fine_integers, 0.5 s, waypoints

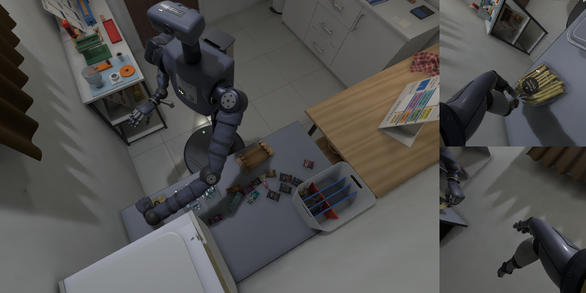R 326 -233 160, 79 4 -62, 61 13 78, 96, tips 15 -12 123, 21 106 124, 4 106 125, -13 107 122, -28 104 102. L 635 107 59, 32 -12 -94, 36 93 0, 0, tips 15 -38 123, 16 -55 124, 7 -45 63, -10 -43 56, -22 -41 51. Base. Camera 511 551 1274, -30 -28 -91, -64 77 -3
32617,-23334,16042,15502,17907,7930,9600,1498,-1206,12306,2110,10567,12423,396,10635,12532,-1254,10671,12162,-2814,10438,10222,63473,10652,5940,5098,27488,-850,0,1529,-3798,12283,1639,-5479,12398,665,-4470,6291,-1039,-4314,5597,-2190,-4149,5077,0,0,0

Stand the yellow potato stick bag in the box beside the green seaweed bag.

32599,-23324,16034,15502,17904,7926,9600,1492,-1200,12307,2112,10562,12425,393,10631,12533,-1256,10666,12164,-2815,10434,10224,60236,12889,13583,4889,27552,-907,0,1668,-4867,11919,1837,-4504,12086,661,-4484,6302,-1067,-4310,5557,-2147,-4145,5077,-10,0,3
